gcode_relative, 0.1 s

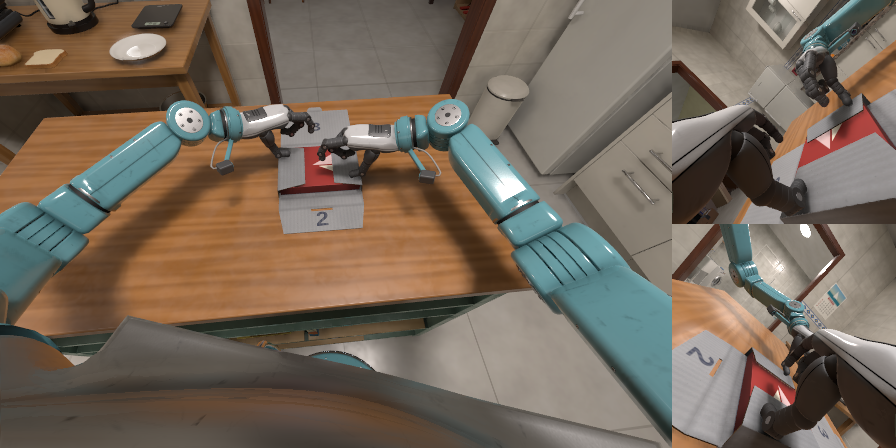R 531 90 57, -5 54 -84, -8 83 55, 40, tips 16 9 117, 15 85 118, 6 43 74. L 585 191 57, 35 -42 -84, -53 65 -54, 40, tips 15 -9 117, 15 -85 118, 6 -44 74. Base. Camera 151 14 463, 50 11 -86, 20 -98 0

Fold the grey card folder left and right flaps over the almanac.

T1 G91 G1 X0.0 Y0.0 Z0.0 A0.0 B0.0 C0.0 S44.2
T2 G91 G1 X-0.4 Y-1.3 Z1.1 A1.5 B0.3 C-0.7 S48.4
T2 M100 (thumb) 0.0 4.8 3.4
T2 M100 (index) 0.0 -2.9 3.5
